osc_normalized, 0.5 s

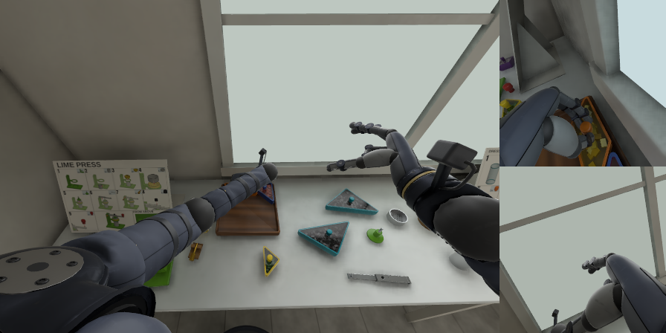R 497 -33 1346, 37 81 -45, 92 -25 30, 96, tips 15 -12 123, 24 105 124, 6 106 125, -10 40 67, -21 39 60. L 635 293 924, 30 17 -94, 36 -93 -6, 12, tips 15 -31 124, 25 -57 125, 6 -59 125, -11 -43 56, -22 -42 51. Base. Camera 126 32 1594, 66 28 -70, 39 -92 0

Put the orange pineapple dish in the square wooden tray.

[0.000, 0.000, 0.000, 0.000, 0.000, 0.000, -1.00, 0.000, 0.000, 0.000, 0.000, 0.000, 0.000, 0.000, 0.000, 0.000, 0.000, 0.000, 0.000, 0.000, 0.000, 0.000, 0.000, 0.000, 0.000, 0.000, 0.000, 0.000, 0.31, -0.008, 0.155, 0.026, 0.007, -0.149, 0.019, 0.002, -0.104, 0.008, -0.002, 0.010, 0.025, -0.005, 0.007, 0.020, 0.000, 0.000, 0.000]
